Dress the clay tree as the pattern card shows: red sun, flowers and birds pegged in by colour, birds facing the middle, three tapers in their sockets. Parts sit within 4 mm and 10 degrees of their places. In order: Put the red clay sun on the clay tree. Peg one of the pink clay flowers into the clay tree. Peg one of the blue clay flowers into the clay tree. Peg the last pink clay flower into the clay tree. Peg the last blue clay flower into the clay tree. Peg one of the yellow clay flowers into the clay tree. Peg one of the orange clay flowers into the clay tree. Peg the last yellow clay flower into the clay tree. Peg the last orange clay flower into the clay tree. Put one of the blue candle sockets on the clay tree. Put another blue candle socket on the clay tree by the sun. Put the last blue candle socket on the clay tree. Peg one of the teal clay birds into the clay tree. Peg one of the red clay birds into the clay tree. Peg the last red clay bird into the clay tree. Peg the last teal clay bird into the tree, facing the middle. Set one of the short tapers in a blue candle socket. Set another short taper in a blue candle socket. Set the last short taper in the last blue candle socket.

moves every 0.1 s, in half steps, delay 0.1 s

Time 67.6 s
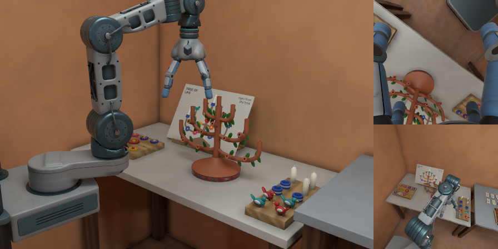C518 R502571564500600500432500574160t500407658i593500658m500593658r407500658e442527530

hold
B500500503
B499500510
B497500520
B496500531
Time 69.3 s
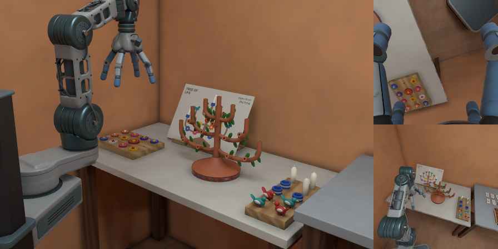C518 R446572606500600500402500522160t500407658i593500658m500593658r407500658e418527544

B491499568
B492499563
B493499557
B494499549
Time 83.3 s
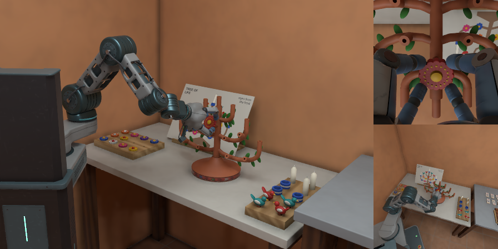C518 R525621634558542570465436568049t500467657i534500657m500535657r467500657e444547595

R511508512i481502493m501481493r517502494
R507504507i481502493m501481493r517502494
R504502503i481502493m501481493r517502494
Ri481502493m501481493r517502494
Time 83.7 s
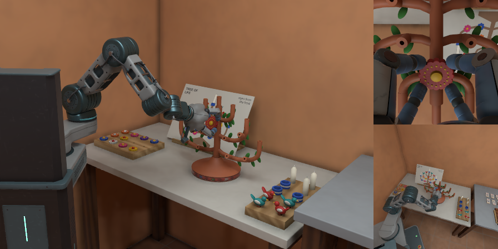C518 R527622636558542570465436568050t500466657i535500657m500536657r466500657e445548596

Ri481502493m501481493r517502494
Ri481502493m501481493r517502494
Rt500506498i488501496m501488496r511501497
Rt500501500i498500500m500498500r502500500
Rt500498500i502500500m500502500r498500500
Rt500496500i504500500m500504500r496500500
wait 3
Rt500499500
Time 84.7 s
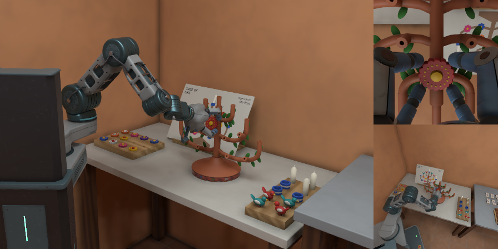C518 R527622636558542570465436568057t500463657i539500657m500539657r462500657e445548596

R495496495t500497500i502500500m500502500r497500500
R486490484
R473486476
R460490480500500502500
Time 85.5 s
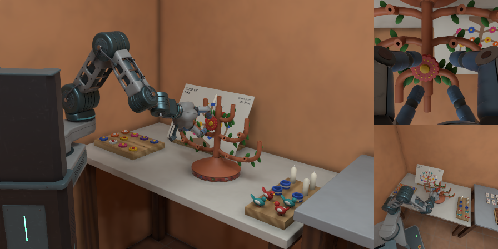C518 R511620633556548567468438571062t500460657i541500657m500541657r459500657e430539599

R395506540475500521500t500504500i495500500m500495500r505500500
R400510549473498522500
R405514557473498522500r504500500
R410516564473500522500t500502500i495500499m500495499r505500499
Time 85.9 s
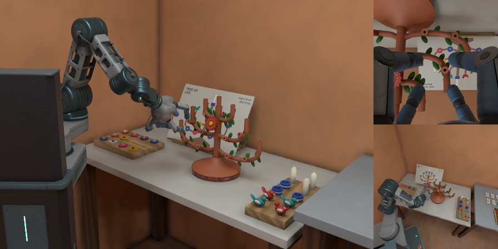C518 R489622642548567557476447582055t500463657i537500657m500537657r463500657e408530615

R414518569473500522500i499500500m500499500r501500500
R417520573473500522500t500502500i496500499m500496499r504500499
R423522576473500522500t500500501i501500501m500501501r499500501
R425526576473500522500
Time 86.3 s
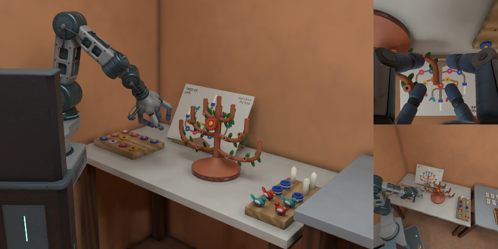C518 R470627656535583543484461591050t500465657i534500657m500534657r466500657e392528624

R428530579475500523500
R430536579475500521500m500501500
R433540577473498520500i501500500r499500500
R433544577473498520500
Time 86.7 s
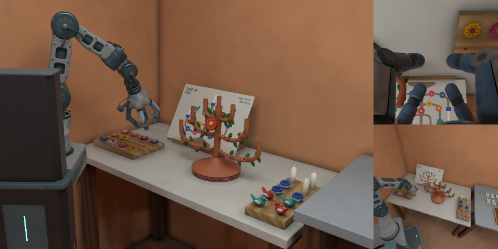C518 R455635673521594525489476597052t500464658i535500658m500535658r465500658e391530631

R433550575475500521500
R433554572475500521500
R436558566477500519500
R437562558484500514500
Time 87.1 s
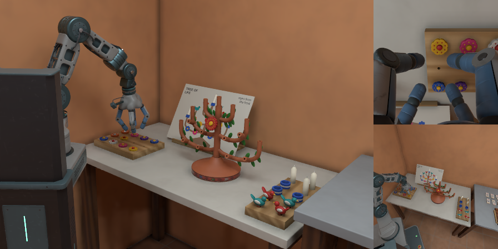C518 R442644686507599508491492599053t500464658i536500658m500536658r464500658e396534643

R445560547491500509500
R457548530
R475532517
R489514507
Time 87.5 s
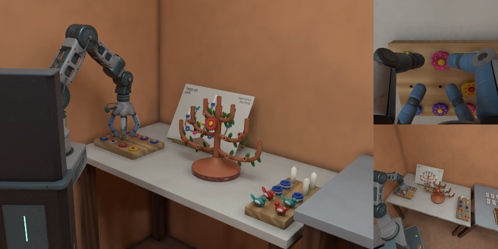C518 R430656696500600499492501600053t500464658i536500658m500536657r464500658e398542655

hold
hold
hold
hold
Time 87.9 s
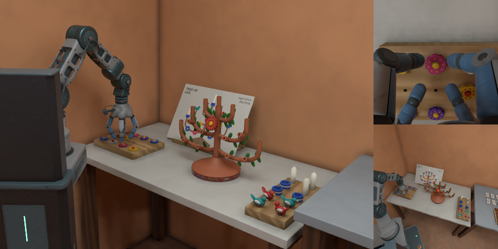C518 R429658697500600500492500600053t500464658i536500658m500536657r464500658e398543656

R500514500
R500528500
R500534500
R502532500
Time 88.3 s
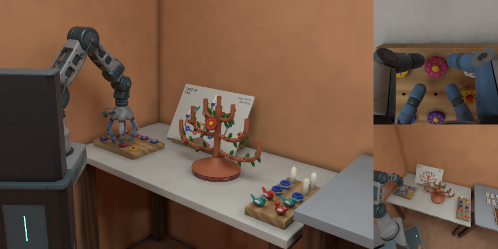C518 R429662697500600500492500600053t500464658i536500658m500536657r464500658e399544657

R500526500
R500518500
R500512500
R500508500
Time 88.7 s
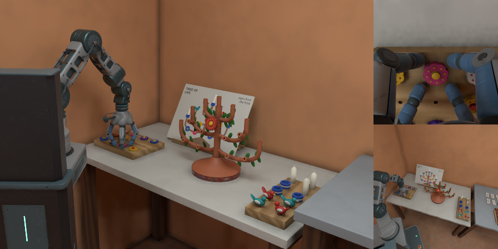C518 R429668697500600500492500600053t500464658i536500658m500536657r464500658e401547660

hold
R500504500t500506500i494500500m500495500r506500500
hold
Rm500495500
Rt500506500i494500500m500495500r506500500
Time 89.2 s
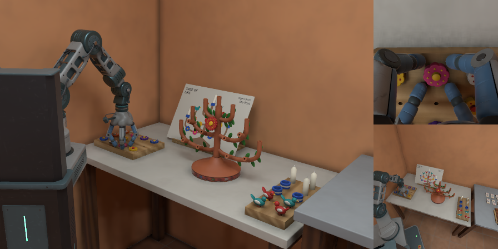C518 R429668697500600500492500600046t500467658i533500658m500533658r468500658e401547660

Rt500506500i494500500m500495500r506500500
Rt500506500i494500500m500495500
Ri499500500m500499500r501500500
Rt500505498i492500497m500493497r508500497
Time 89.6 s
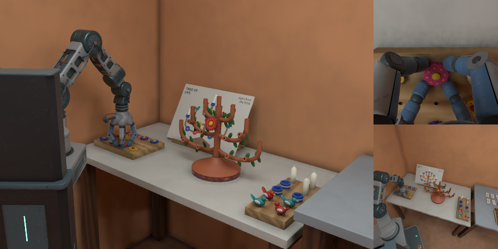C518 R429667697500600500492500600037t500473659i529500658m500529658r472500658e401547660

Rt500510495i485500493m500486493r515500493
Rt500513493i480500490m500480490r520500490
R500502502i481500491m500481492r519500491
R500488500t500512495
R500472500
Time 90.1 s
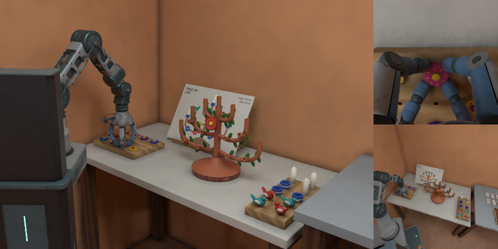C518 R429668697500600500492500600034t500474657i527500657m500527657r474500657e401547660

R500462500
R502464498
R515466492
R531466482
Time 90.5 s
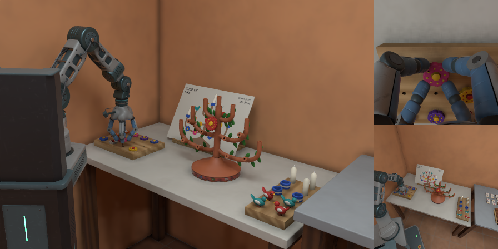C518 R430659697500600500492500600034t500474657i527500657m500527657r474500657e399543656

R549464466505500497500
R563460452509500491500
R573460439514500488500
R576464434516500486500
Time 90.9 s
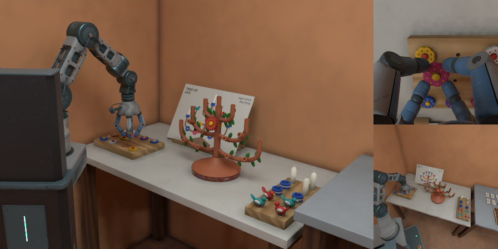C518 R443651687506600507491494599034t500474657i527500657m500527657r474500657e400537646

R574468430518500484500
R573472425519500482500
R571478423521500483500
R572482421520500485500e509492451
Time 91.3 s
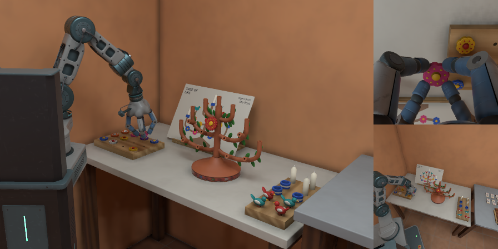C518 R459645672518596521490481598034t500474657i527500657m500527657r474500657e401532634

R572484419518500484500
R570486419519500482500
R572490419521502483500
R572492419520500485500
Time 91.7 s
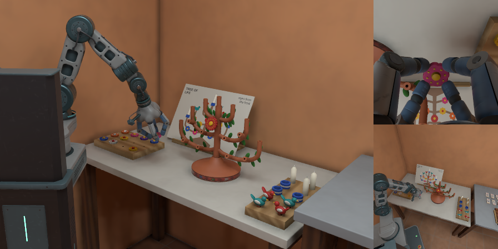C518 R474642655530589535487468594034t500474657i527500657m500527657r474500657e407531624

R572496419520500485500
R574498419521500483500
R574498419521500483500
R574500421521500483500
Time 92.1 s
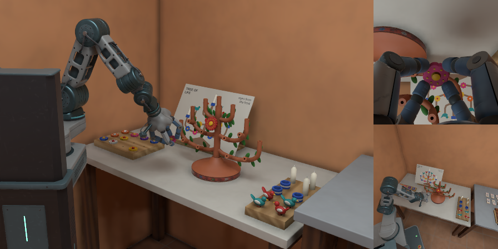C518 R488641640539580546482458589034t500474657i527500657m500527657r474500657e418533615

R576502422521502483500
R577504424521502483500
R579504426521500483500
R580506430521500483500
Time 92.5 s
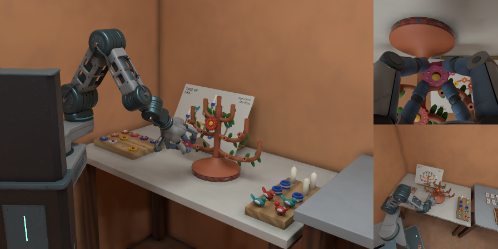C518 R507641621549565558476447581034t500474657i527500657m500527657r474500657e437544593

R584506435520500485500
R587506437520500485500
R591506444518500484500
R594506450518502484500
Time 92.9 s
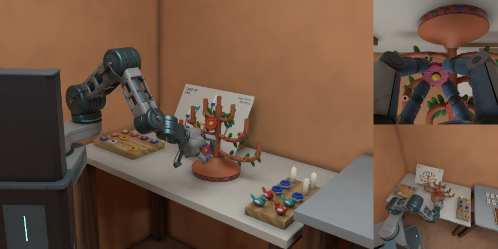C518 R524641609555552565470440574034t500474657i527500657m500527657r474500657e448554580

R594506461514502488500
R591506470507502493500
R572504488
R552504501
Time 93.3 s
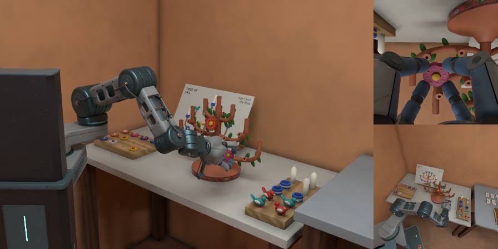C518 R544643600558543569465436569034t500474657i527500657m500527657r474500657e464569568

R528502504
hold
hold
R499500504502500500500t500511496i482501492m500481491r519501492
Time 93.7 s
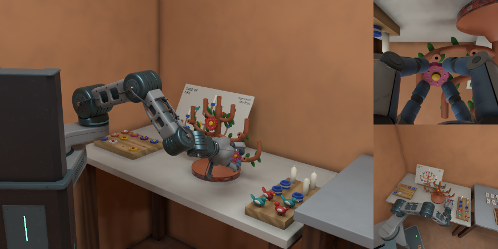C518 R548643601559543569466436569034t500474657i527500657m500527657r474500657e466571568

hold
Ri482501492r519501492
R502500502i482501492r519501491
R510508514502498498500i482501492r519501491
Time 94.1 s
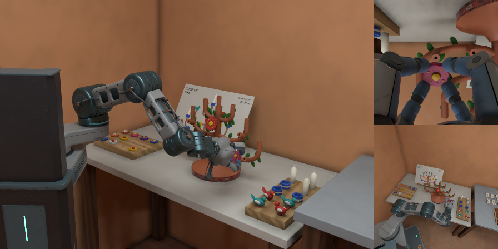C518 R548643601559542569466436568034t500474657i527500657m500527657r474500657e466571568

R519514523i482501492r519501491
R521516525502498498500i482501492r519501491
R517512521i482501492r519501491
R512510516i482501492r519501491
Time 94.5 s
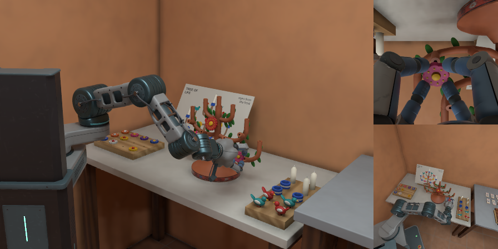C518 R552646606558541571464435567034t500474657i527500657m500527657r474500657e469575569

R512506514i482501492r519501491
R512508514i482501492r519501491
R512510516i482501492r519501491
R512510518i482501492r519501491
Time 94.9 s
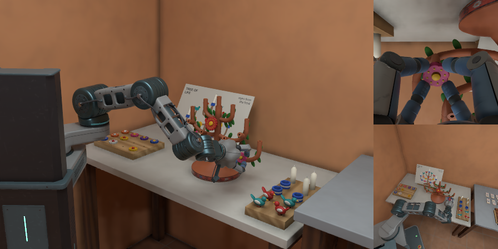C518 R555648609558541571464435567034t500474657i527500657m500527657r474500657e471577570

R512508516i482501492r519501491
R510506514i482501492r519501491
R509506509i482501492r519501491
Ri482501492r519501491
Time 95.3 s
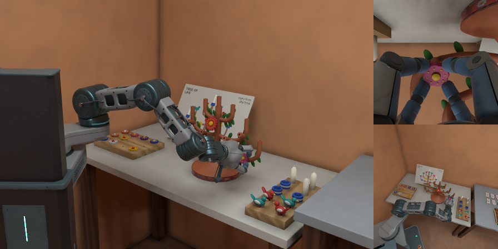C518 R557649612558541571464435567034t500474657i527500657m500527657r474500657e474579573

Ri482501492r519501492
R501502504i482501492r519501492
Ri482501492r519501491
Rt500508497i486501494m500485494r514501494
Rt500503499i495500498m500495498r505500498
Rt500499500i501500500m500501500r499500500
Rt500497500i503500500m500503500r497500500
